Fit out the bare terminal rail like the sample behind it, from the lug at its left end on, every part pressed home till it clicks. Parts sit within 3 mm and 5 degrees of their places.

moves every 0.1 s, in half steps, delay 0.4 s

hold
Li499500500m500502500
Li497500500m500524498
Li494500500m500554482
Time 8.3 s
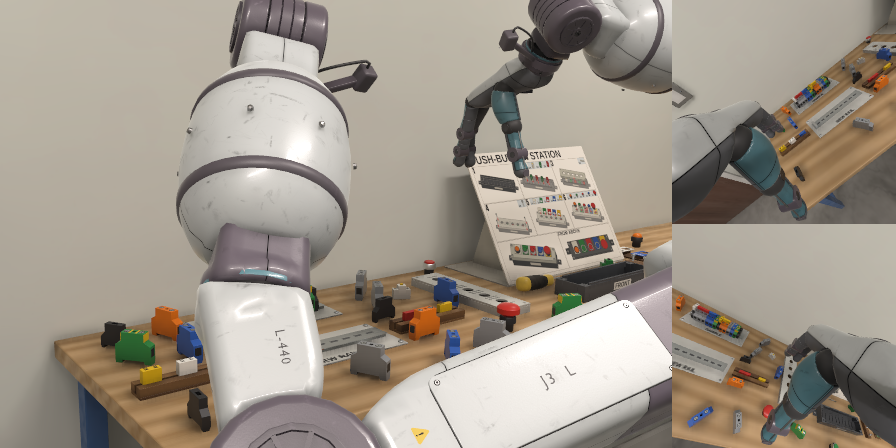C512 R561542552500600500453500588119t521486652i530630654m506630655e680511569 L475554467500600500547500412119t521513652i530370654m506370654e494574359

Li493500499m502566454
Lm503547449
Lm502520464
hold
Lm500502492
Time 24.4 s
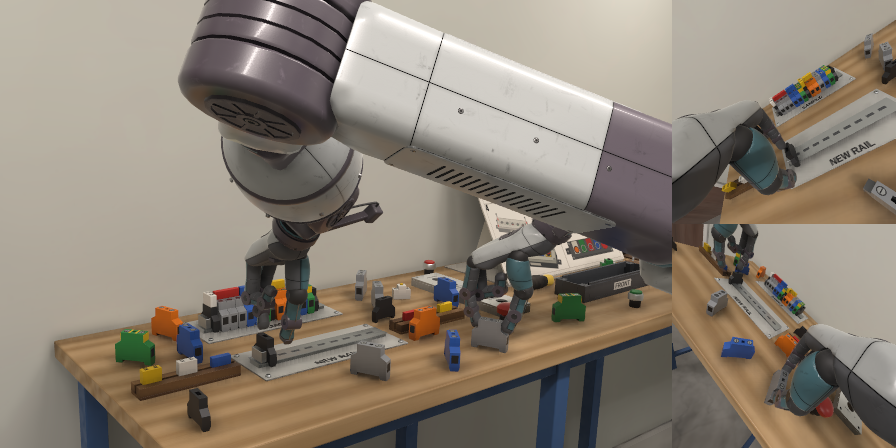C512 R565605545497600502414497551018t520532653i523585654m509556579e698551574 L477598518496600502562504422024t521473653i522411655m509445592e489502388

R399454480500516500500e381466492 L444436422498474497500
R377488475499518498500e358486483 L436454413498470497500
R373500478500518500500e357492474 L436460413498470497500
R382500479501518502500e373494470 L441462417498472497500
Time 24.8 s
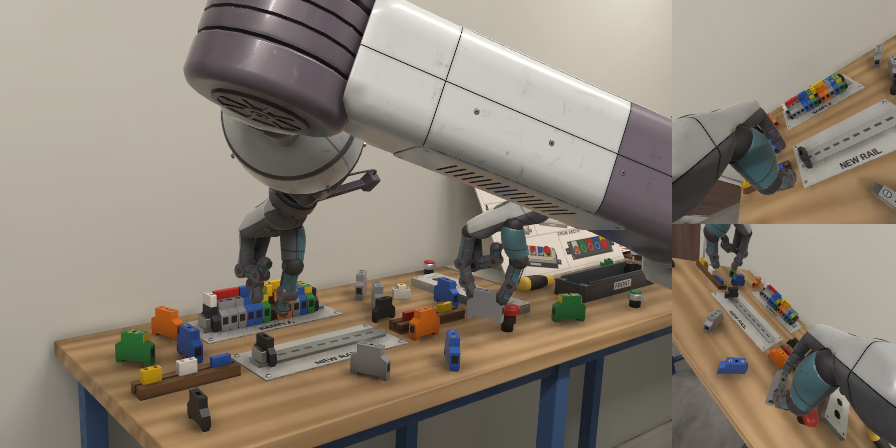C512 R558589544497600502416496554018t520532653i523585654m509556579e689541574 L473583511496600502568504427024t521473653i522411655m509445592e491501378

R393500478503516501500e383496464 L449462426499474498500e500590447
R399500480503514501500e391496461 L453462431497476499500e492614464
R389502479501516502500e387494451 L458472442497480499500
R377504480501518502500e379496440 L467480455497484499500
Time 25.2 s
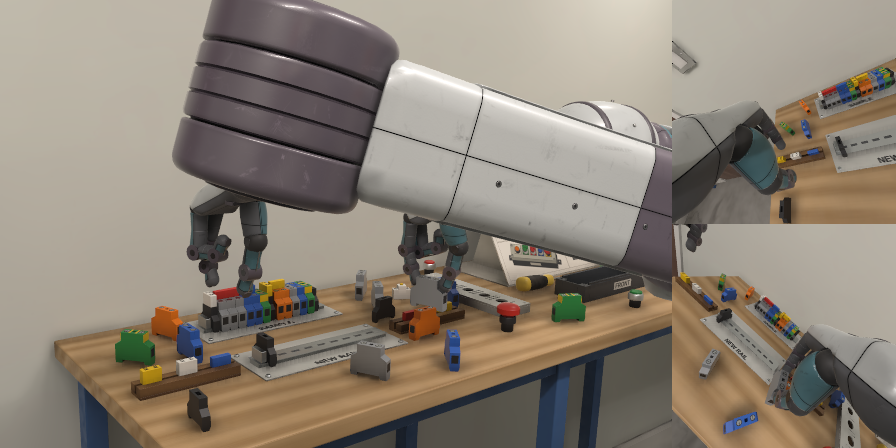C512 R532587539498600501424498565018t520532653i523585654m509556579e660539570 L460574492499600501582501443024t521473653i522411655m509445592e492515361

R370504477501520502500t503517496e375496428 L478488471497490499500
R372506476501520502500e376502418
R387518476502516503500e389510419 L499500496
R406542479504514502500e413522426
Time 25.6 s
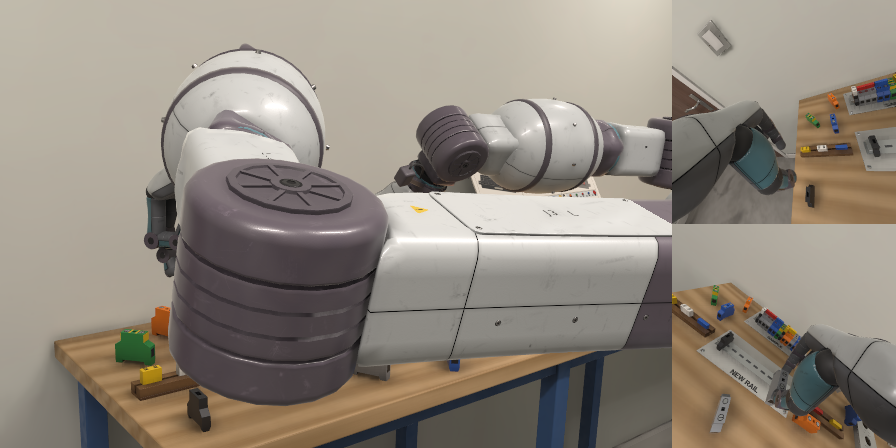C512 R508587534499600502432498574018t520532653i523585654m509556579e635538559 L452567480500600501590500456024t521473653i522411655m509445592e490541356

R438556487e443530449
R467558491502504503500e473530475
R489542498
hold
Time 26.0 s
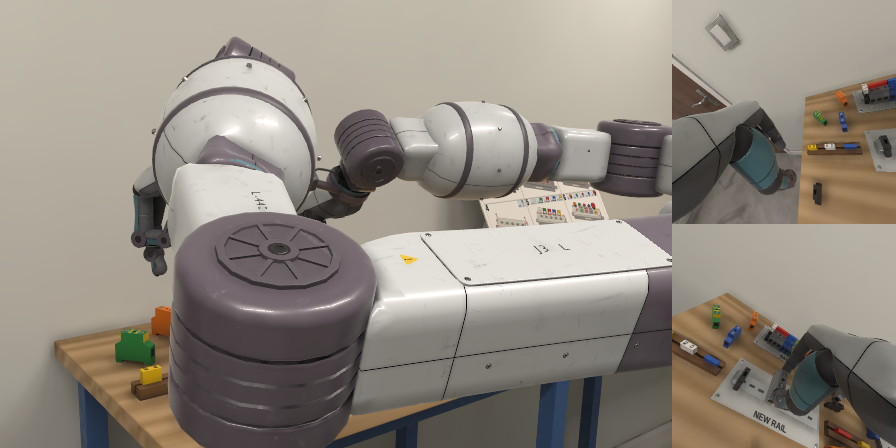C512 R484591529500600502442498582018t521532653i523585654m509556579e611539542 L451566478500600500591500458024t521473653i522411655m509445592e490544357

R501502502
hold
hold
hold
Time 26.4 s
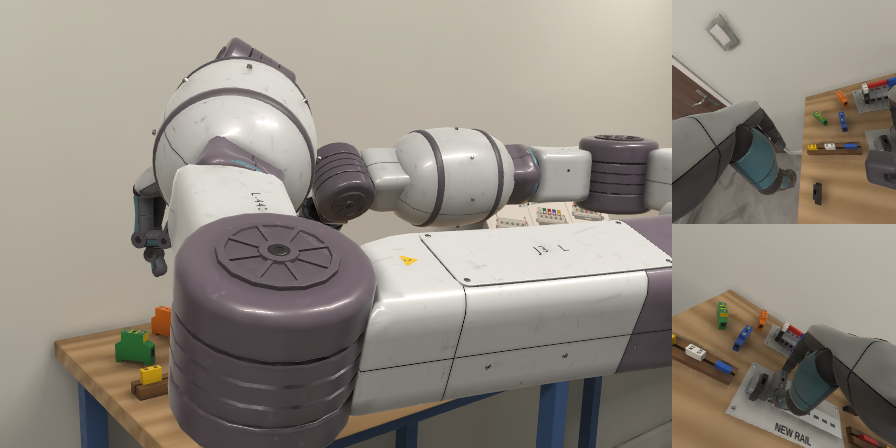C512 R480599528498600503444497583018t521532653i523585654m509556579e607544538 L451566478500600500591500458024t521473653i522411655m509445592e490544357

R495510496498498501500
R490520490496498505500
R492524488
R495522493498498501500
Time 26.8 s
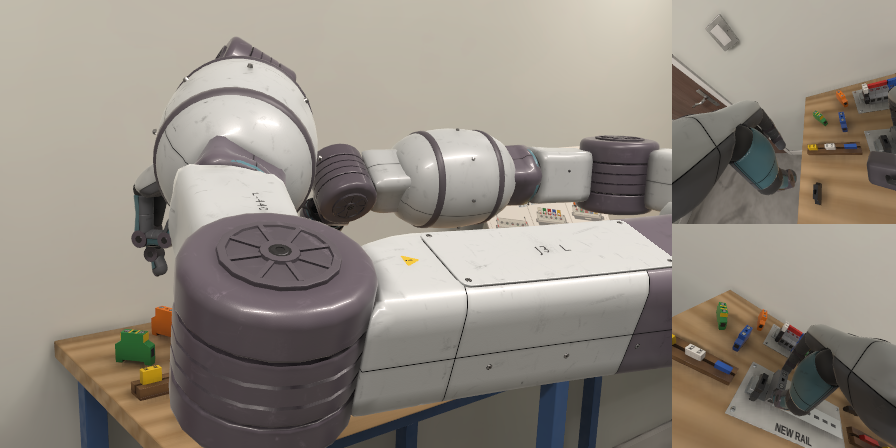C512 R480600528498600503444496583018t521532653i523585654m509556579e607544538 L450566478500600500591500458024t521473653i522411655m509445592e490544357

R498526497
R500530500
R499538503
R499550503e502520499
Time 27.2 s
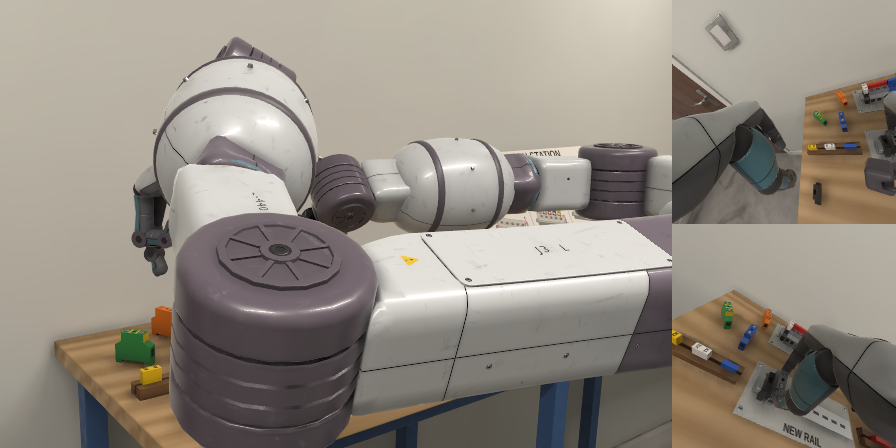C512 R478604526496600501443497582018t521532653i523585654m509556579e607547538 L451566478500600500591500458024t521473653i522411655m509445592e490544357

R498552504e502518499
R498550504e499518498
R498536504e503512501
R498522504t501512498i501488498m500500501e500504500
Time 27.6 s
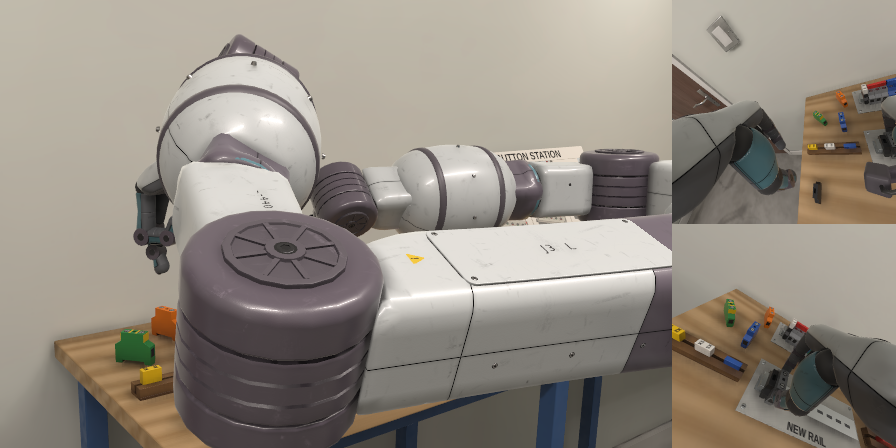C512 R478605526495600502442495582018t521532653i523585654m509556579e607549538 L451565478500600500591500458024t521473653i522411655m509445592e490544357

R498508504
R498498504m500499502
R499498503
Rt502516496i502488497
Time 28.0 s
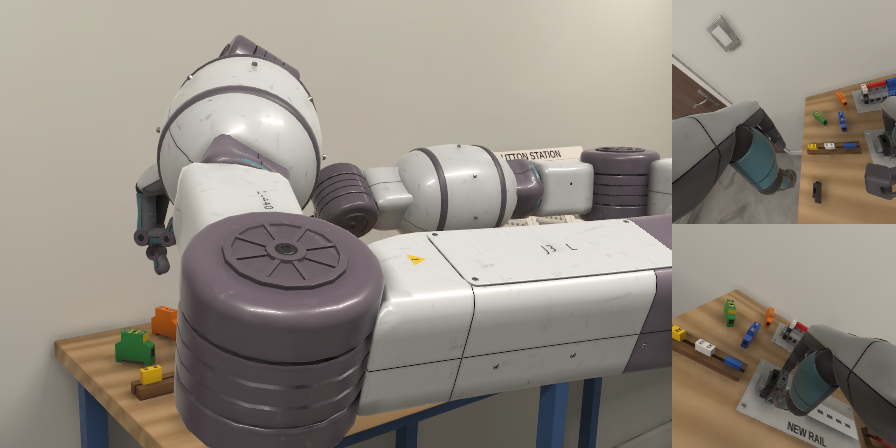C512 R478605526495600502442496582018t521532653i523585654m509556579e607548538 L451566478500600500591500458024t521473653i522411655m509445592e490544357

hold
Rt501517496i502486497
Rt501518495i502485496m500501499
R499496503
R499494503
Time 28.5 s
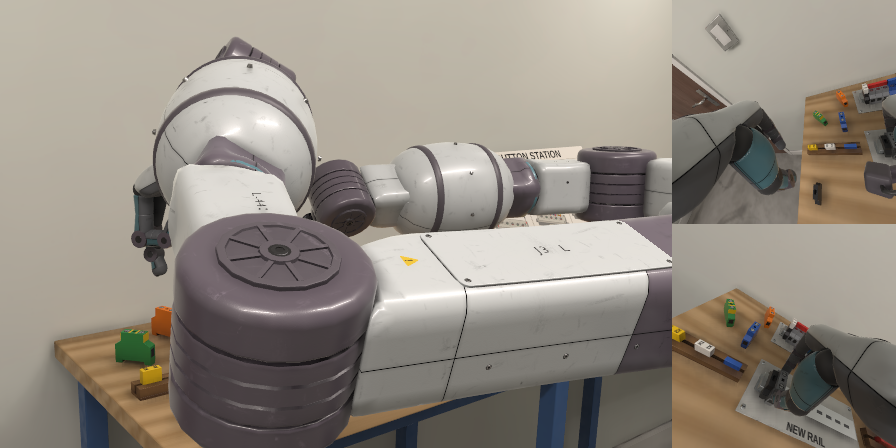C512 R478605526496600501442497582018t521532653i523584654m508556580e607548538 L451566478500600500591500458024t521473653i522411655m509445592e490544357

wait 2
R501498502t501510498i501493498 Lt500504500i499496500
R501500502t500501500i500500501 Lt500507500i499492500
Rt500499500i500501500 Lt500510500i499490500
R499494503
R498474501t500499500i500500499 Li500496500
R502452503i500501500
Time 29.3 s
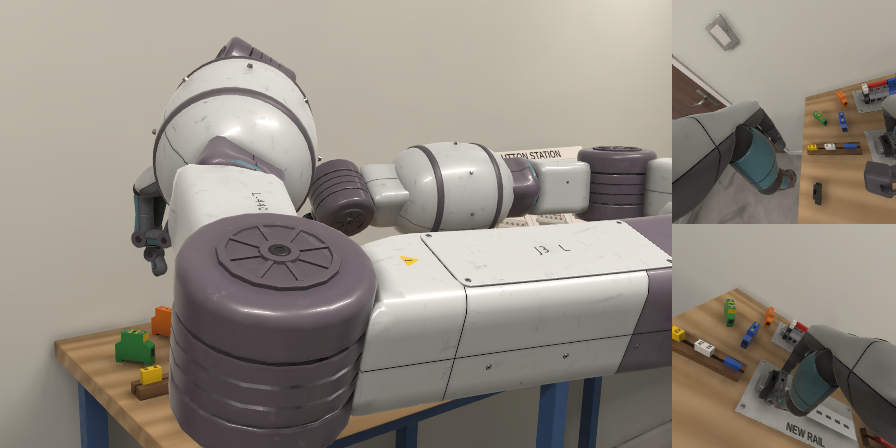C512 R478605526496600501442497582019t522531653i523585654m508556580e607548538 L450566478500600500591500458027t521475653i522409655m509445592e490544357

R517434525500506500500t500496499i499505500m500500501e515460514
R536432553500514500500t500492500i499509501m500499506e528456527 L504500502
R552456580500520500500t500493500m500500507e544472540 L520508511
R565490599499522498500m500500507e550494545 L539516522e507426493
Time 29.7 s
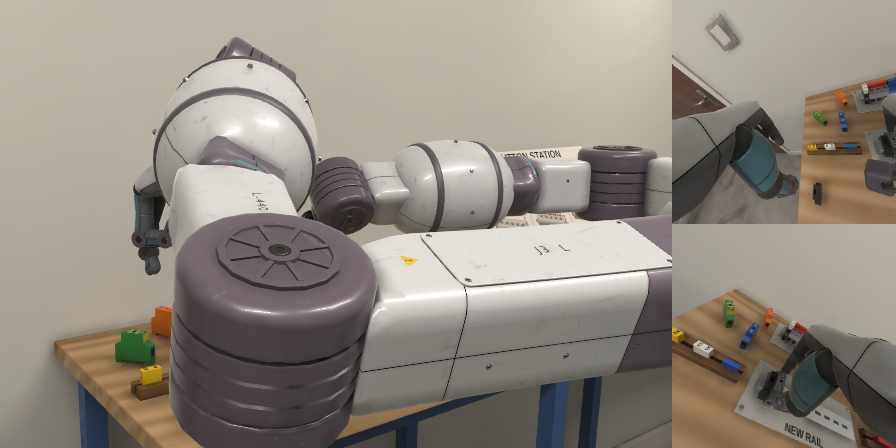C512 R478601526496600501442497582022t521528654i523585654m508556580e607545538 L450566478500600500591500458040t521483653i521401655m509445592e490544357

R571506607501524497500m500500507e555502545 L565528538501500502500e509396503
R571508607501524497500m500499506e554502543 L584534549e507380524
R569508605501524497500e553502539 L597542553501498502500e504386545
R568508606501524497500e554500536 L600544555
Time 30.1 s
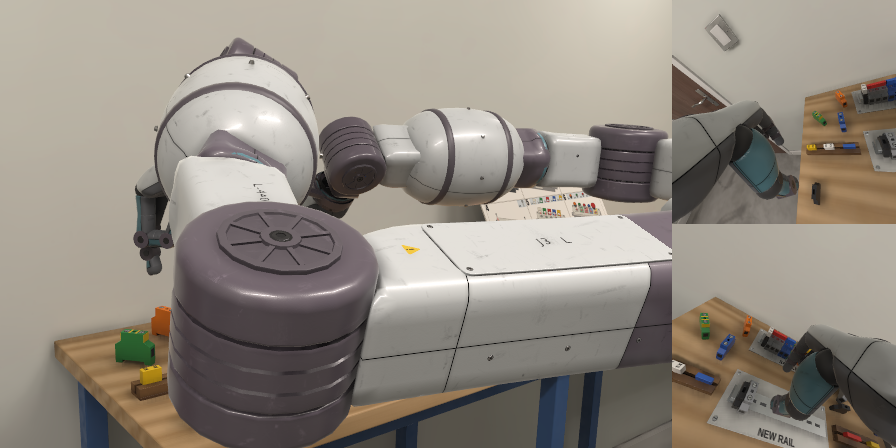C512 R487590539496600502452496588032t521522653i522594655m508555586e616540546 L453568480500600500591500458040t521483653i521400655m509445592e491536356

R568508606501526497500e547500531 L602544557
R568506606501526497500e549502529 L600542558
R568506604502524499500e545502527 L600540558503500501500
R564508597502522499500e540502523 L599542556
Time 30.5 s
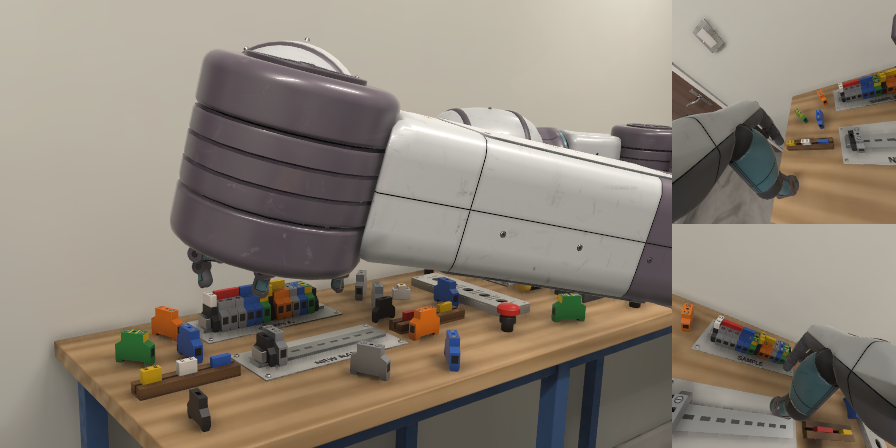C512 R502592562498600502468497595033t521521653i522594655m508554592e628540555 L471575490498600500591502458040t521483653i521400655m509445592e492510365

R549502575502518499500 L596540555501500502500
R535504551501512497500 L589540548
R515500526502506499500 L569530540
L547520526502502499500
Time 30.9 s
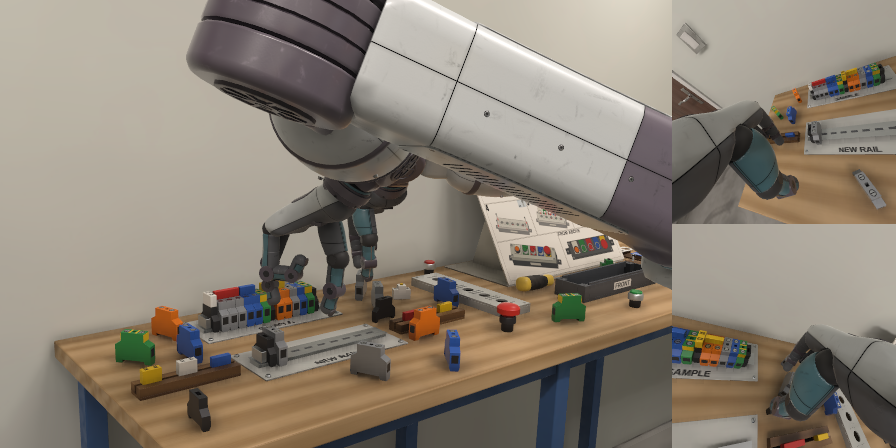C512 R517593585499600503486497599033t521521653i522595655m508554592e638540561 L493585503497600501591503458040t521483653i521400655m509445592e493493387

L522510511
hold
hold
hold
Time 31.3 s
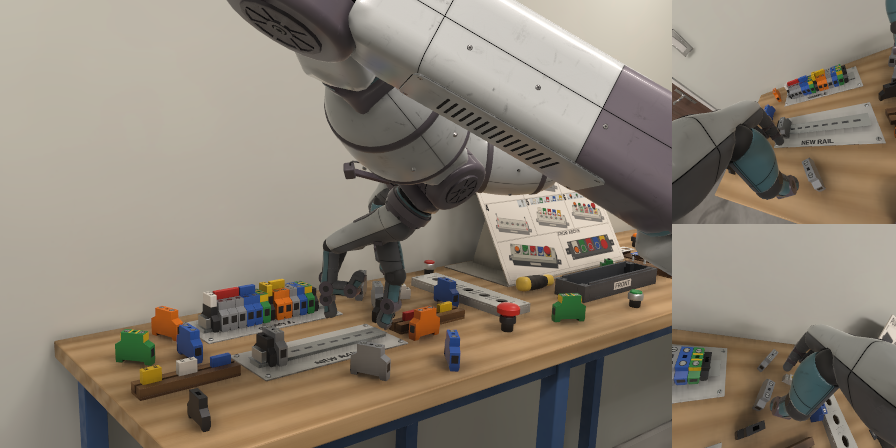C512 R523594595500600503494497600033t521521653i522595655m508554592e641541562 L511592513496600501591504458040t521483653i521400655m509445592e495485408

R500502500
hold
hold
hold
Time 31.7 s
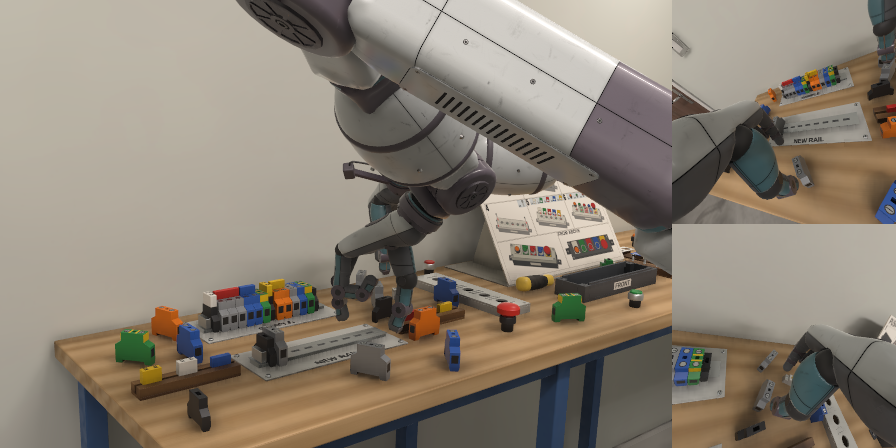C512 R523594594500600504494496600033t521521653i522595655m508554592e640541562 L512593514497600502591504458040t521483653i521400655m509445592e495485408

hold
R500516500 L501512502t500495500i500504500
R497530499 L502528503501500502500t500494500i500505500
R496540501499502498500 L502538503i500505500
R496538501e492514496 L503538505t500496500i500505500
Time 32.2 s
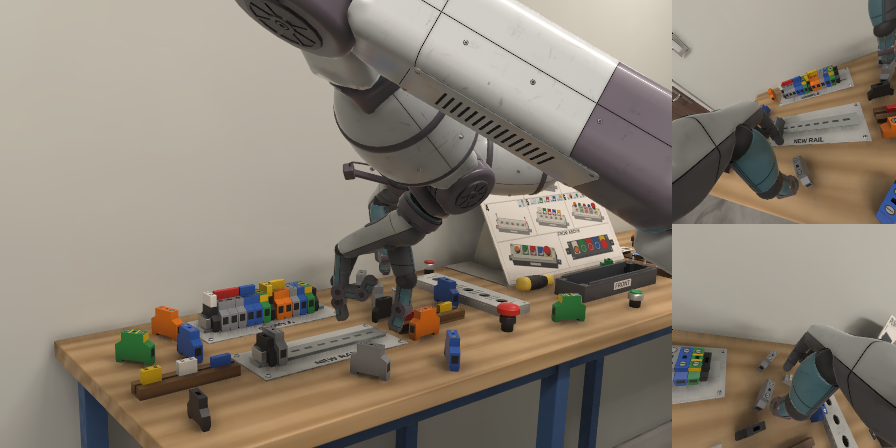C512 R523594594500600504494496600033t521521653i522595655m508554592e640541562 L512593514497600502591504458040t521483653i521400655m509445592e495485408

R496534498e493512497 L502534503i501505500
R496528498e496512498 L502528503t501497500i501505500
R497522499 L501522502t501497500i501505500
R498512501 L501512502t500497500i500505500
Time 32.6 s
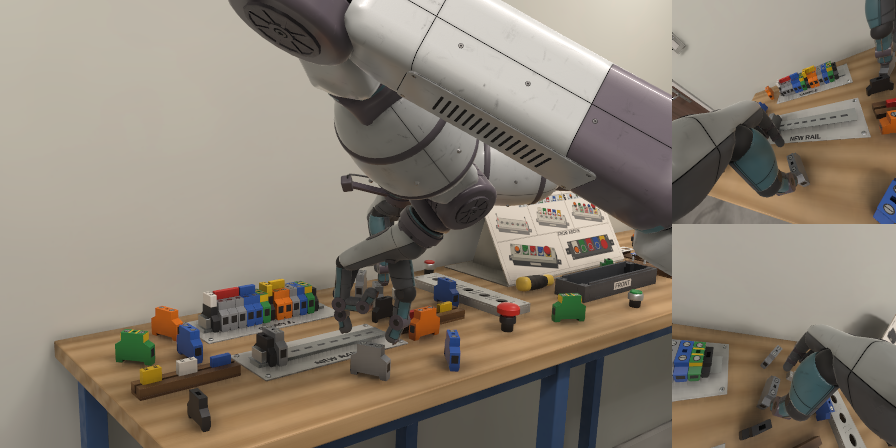C512 R522601594501600503495497600033t521521653i522595655m508554592e639545562 L513600514496600502591504458031t521477653i521406655m509445592e494488413

Lt500497500i500505500
Lt500497500i500505500
L500500500t500496500i501505500
Lt500496500i501505500
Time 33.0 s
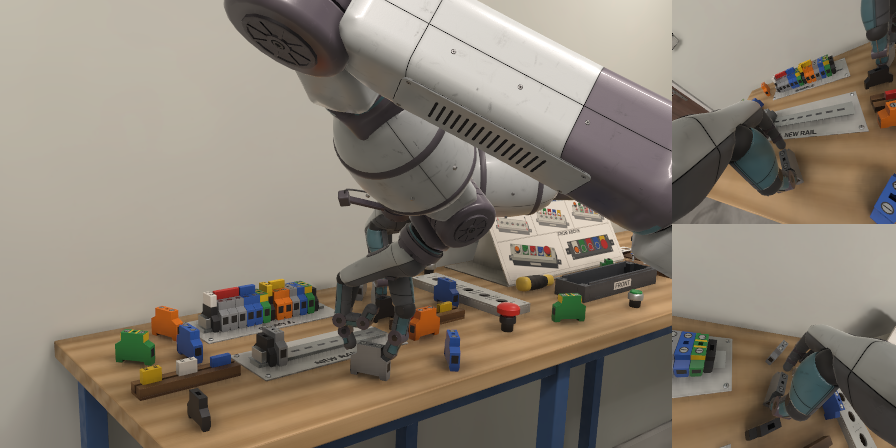C512 R521606594501600503495497600033t521521653i522595655m508554592e639547561 L513605515496600502591504458025t522474653i522412655m509445592e493490416

Lt500498500i500504499
Lt500491498i501509497m500500497
Rt500502500i500497500 L500498500t501484497i502515496m500501496
Rt500505500i500494500 L500480500t501483496i502516496
Rt500505500i500494500 L498456501500502500500t502482496i503517496m500500496
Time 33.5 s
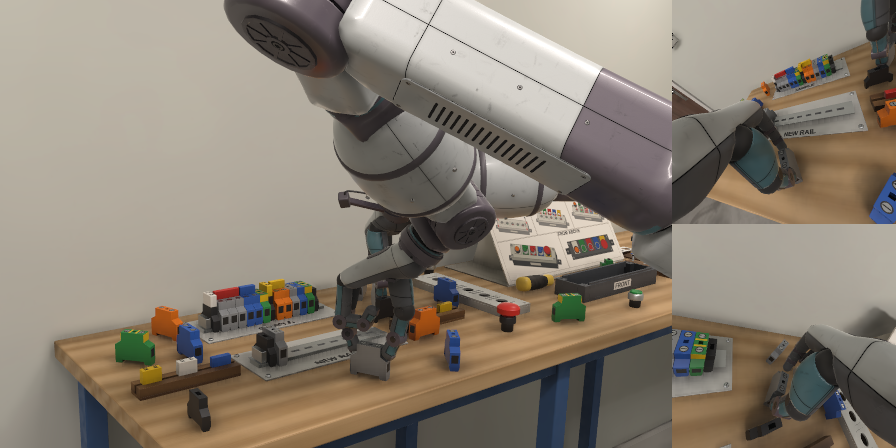C512 R522606594501600503495497600033t521521653i522595655m508554592e639547561 L513605515496600502591504458020t522472653i523417655m509445592e493490416

Rt500505500i501494500 L487430506500506500500m500500496
Rt500504500i501494500 L471416515500512500500m500500496
Rt500504500i501494500 L441436531500526500500m500500496
Rt500504500i501494500 L411466544500538500500
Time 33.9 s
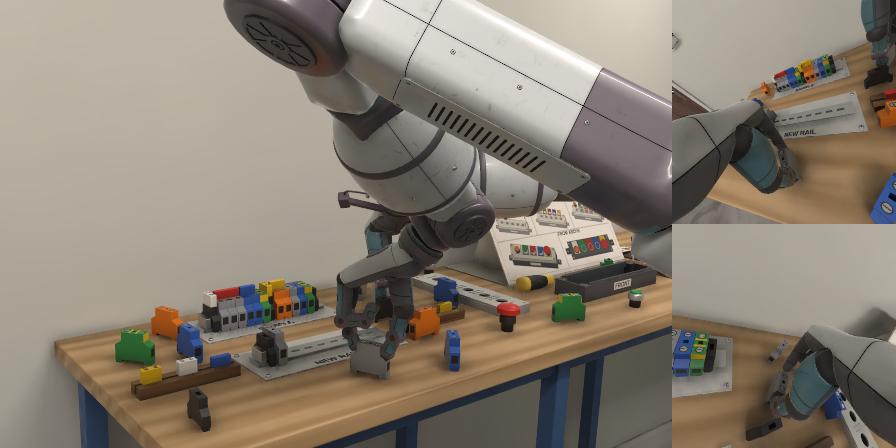C512 R521606594501600503495497600028t521524653i522591655m508554592e639547561 L513602515496600502591504458018t521471653i523418655m509446589e494488414

Rt499500500i500498500 L396492549499544498500m500500496
Rt500506498i500493498m500500499 L397506551500544500500
R500502500t501513497i501487496m500500496 L413530540503536501500
Rt502519496i503483495 L435548525503526501500i502517495m500499498
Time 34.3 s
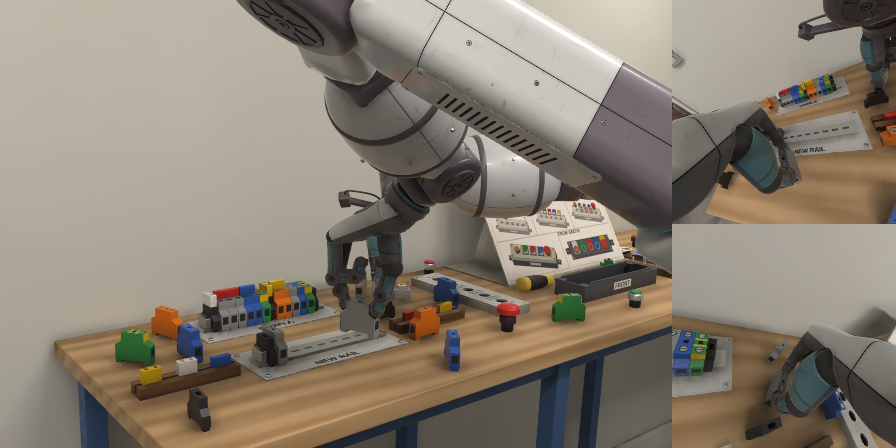C512 R522606594501600503495497600021t522528653i523584655m509554592e639547561 L504588520496600502584504445018t521470653i524418655m509446583e494488402

Rt502518496m500500496 L460554508
Rm500500496 L480548499503504501500
Rm500500496 L493530497
Rm500500496
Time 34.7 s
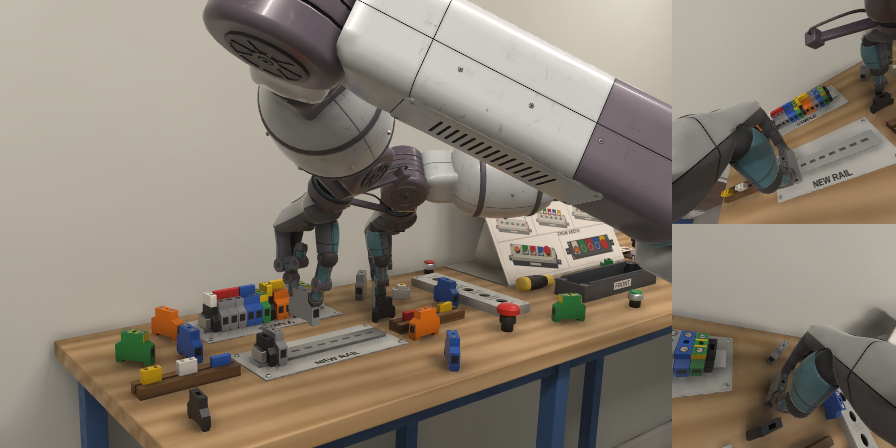C512 R522606594501600503495497600019t521529653i523582654m509555590e639547561 L484591529497600502565504424018t521470653i524418655m509446580e490495400

hold
Rm500500496
hold
Rm500500497
